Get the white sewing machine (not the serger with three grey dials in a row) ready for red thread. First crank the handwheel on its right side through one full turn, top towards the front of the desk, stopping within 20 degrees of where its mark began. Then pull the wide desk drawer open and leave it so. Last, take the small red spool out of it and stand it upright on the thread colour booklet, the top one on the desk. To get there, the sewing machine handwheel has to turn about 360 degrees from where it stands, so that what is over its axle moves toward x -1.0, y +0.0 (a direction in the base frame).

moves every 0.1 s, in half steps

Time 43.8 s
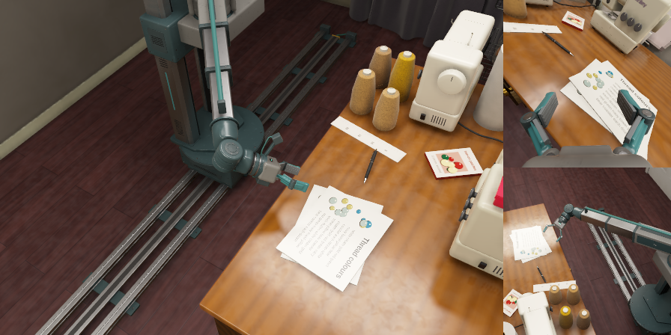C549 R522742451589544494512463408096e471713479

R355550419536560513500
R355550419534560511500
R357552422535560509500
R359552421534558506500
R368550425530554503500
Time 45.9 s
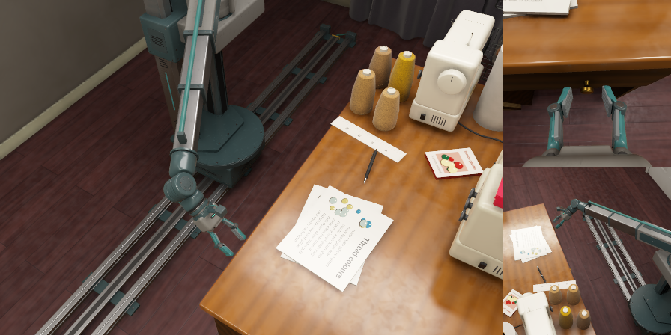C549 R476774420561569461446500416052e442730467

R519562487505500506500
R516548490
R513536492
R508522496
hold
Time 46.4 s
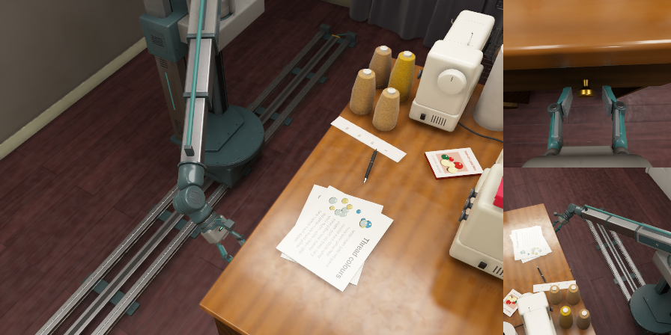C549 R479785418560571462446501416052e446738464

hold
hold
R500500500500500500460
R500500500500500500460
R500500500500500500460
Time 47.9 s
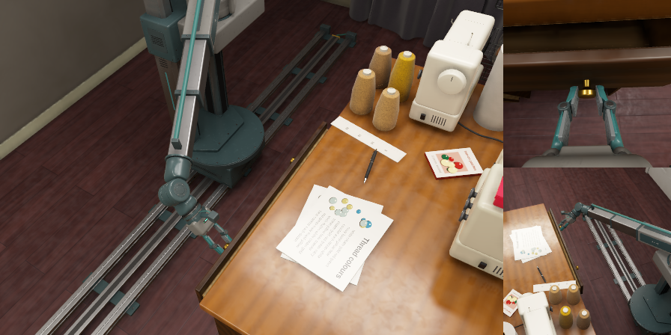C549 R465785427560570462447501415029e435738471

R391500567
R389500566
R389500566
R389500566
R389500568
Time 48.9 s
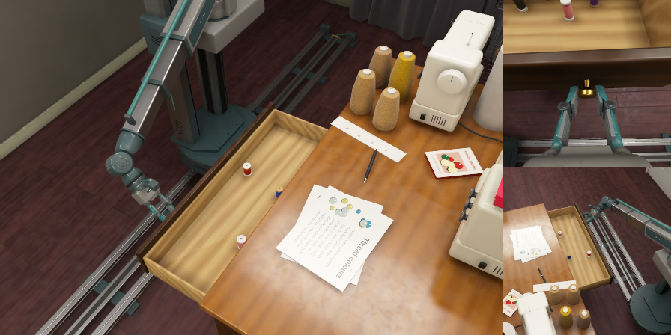C549 R419785456560570463447501415029e395738499

R412500554
R428500543
R446500531
R464500520
hold
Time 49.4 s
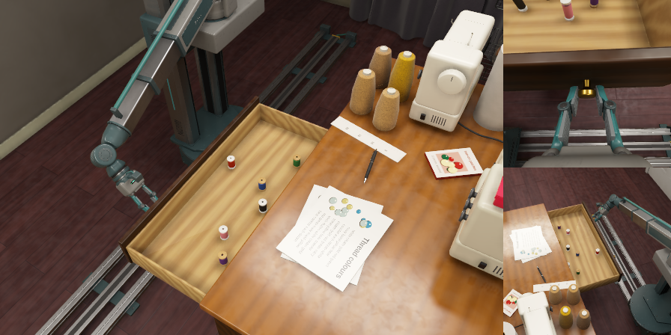C549 R407785464560570463447501415029e383737507

hold
hold
R492500504499500502519
hold
hold
hold
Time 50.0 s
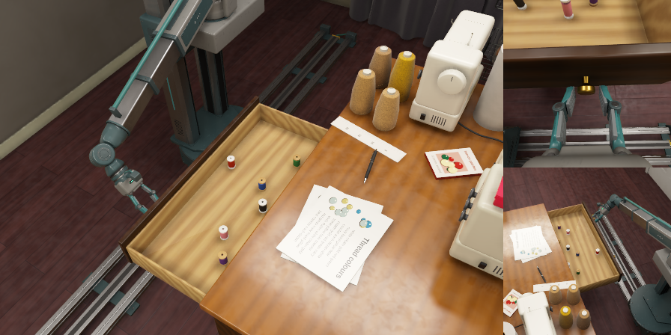C549 R406785464560571462447500415047e382737507

hold
hold
R500490500
R497472503500502500500
R497446510494508498500
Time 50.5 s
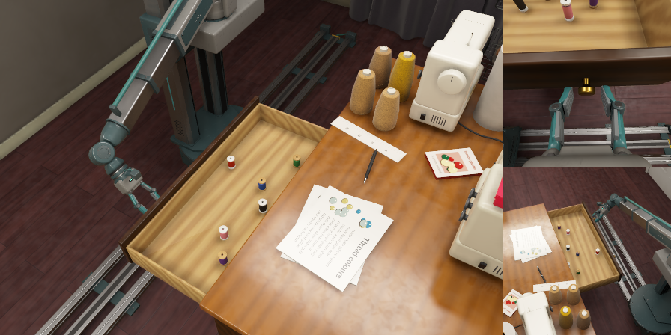C549 R406782465559571462446500416048e383736508

R500416519484520497500
R509396530474536496500
R520384542464552495500
R536388551459564491500
R556400563459570485500
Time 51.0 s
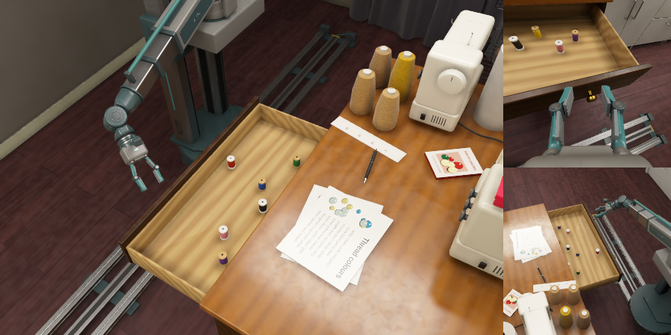C549 R410760472544556430422486440048e393722530

R579424575466572481500
R603454587474570475500
R619484583483566474500
R625510568491560474500
R610524545498548479500
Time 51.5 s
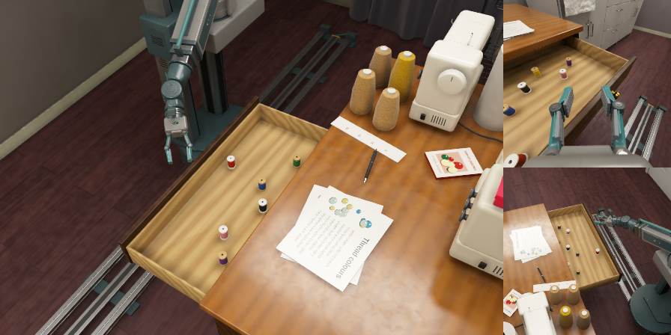C549 R434753489511539408401496487048e429722562

R583528522503534484500
R560524508503522490500
R549520503502516492500
R547516502502514494500
R549516505502514492500
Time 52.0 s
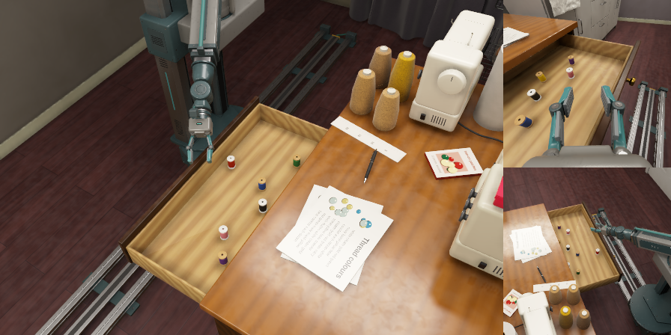C549 R447758491498540408400504504048e448725566

R562518509504518493500
R594524521507524490500
R626528539512530487500
R641528559517534486500
R641526579521538486500
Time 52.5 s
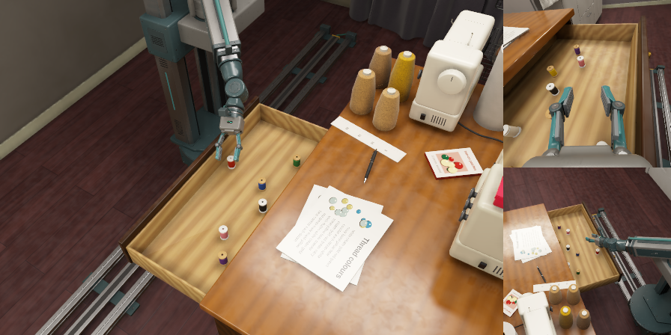C549 R471763498483547414404511525048e471726568

R608528598527546487500
R560536617533556489500
R510542614535562494500
R477546593537560497500
R467542559530550499500
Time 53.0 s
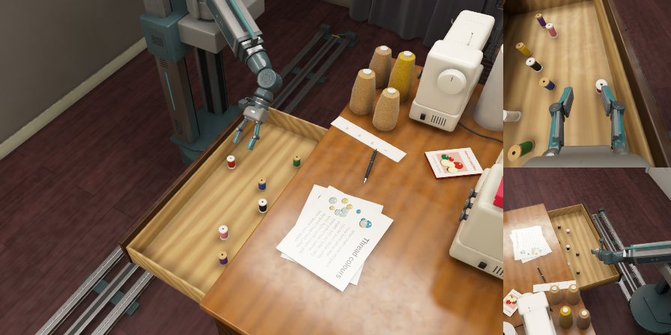C549 R479771520455566440423506564048e493724575

R473536527523536501500
R484526505512522502500
R490516497508512500500
hold
hold
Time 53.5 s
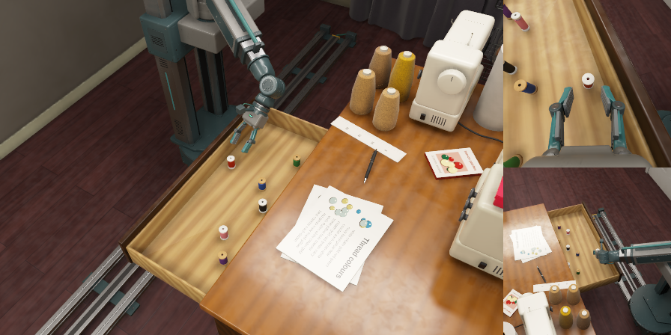C549 R476775522448571452432500574048e495726570

hold
R501502498500500500492
R497510497
R491522495
R484532491
R479540487
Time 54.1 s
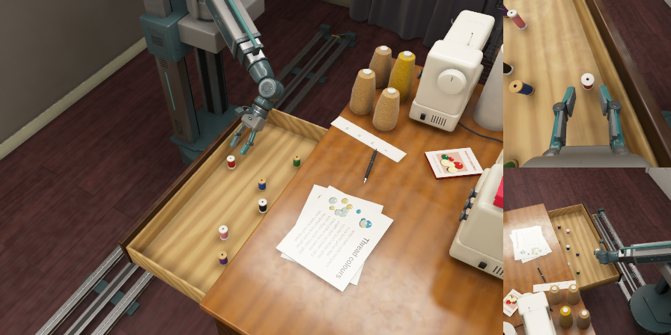C549 R475778521448571453432500574040e494728569

R476540482
R477536480
R481530481
R483524486
R490516491
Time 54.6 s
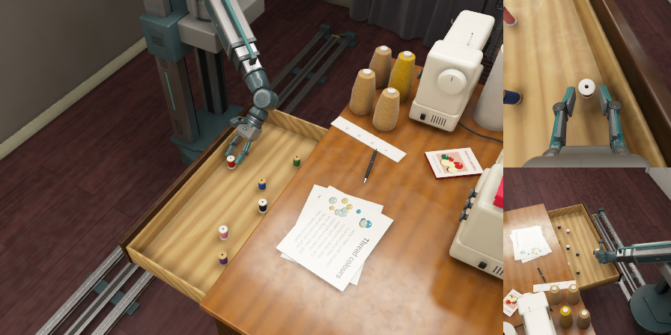C549 R470786518448571453432500574040e490735565

hold
hold
hold
R499500502500500500470
hold
hold
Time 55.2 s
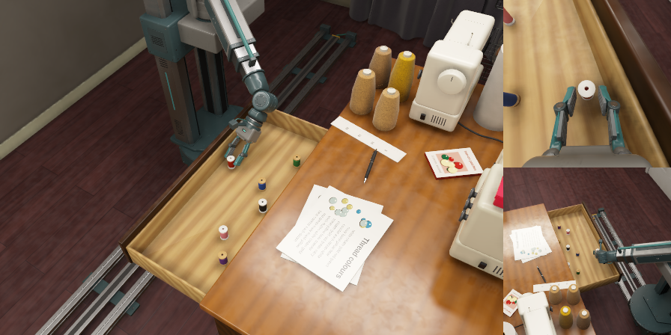C549 R470787517448571452432500574034e490735565

hold
hold
hold
R500498500
R500488500
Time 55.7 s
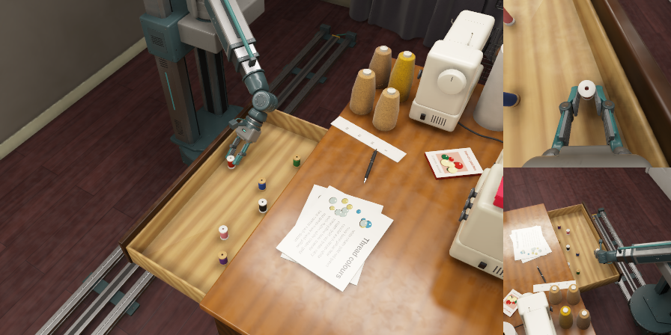C549 R470787517448571452432500574025e490735565

R500474500
R500454500
R501438498
R500428500
R500428500
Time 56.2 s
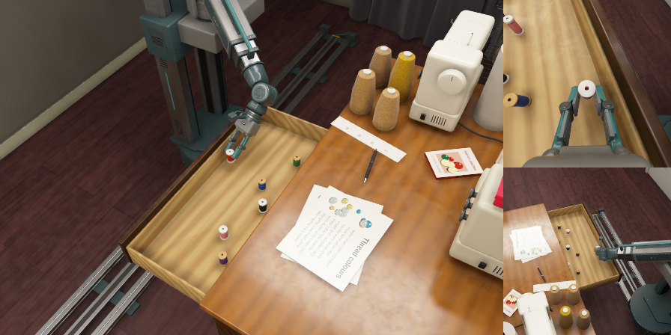C549 R470777517448571453432500574025e490727565

R500442500
R500458500
hold
R500490500
hold
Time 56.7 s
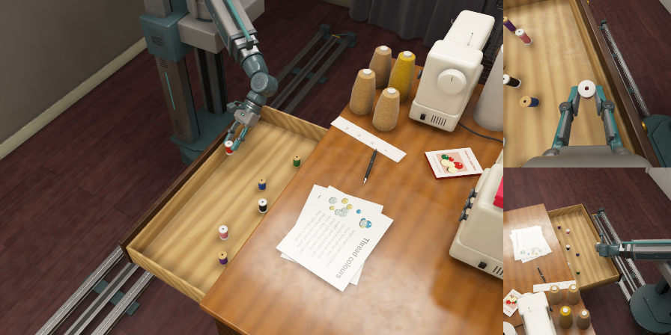C549 R470768517448571453432500574025e490720566

hold
hold
R510492487500498500500
R522484471500494500500
R541470448500488500500
R558460428500484500500
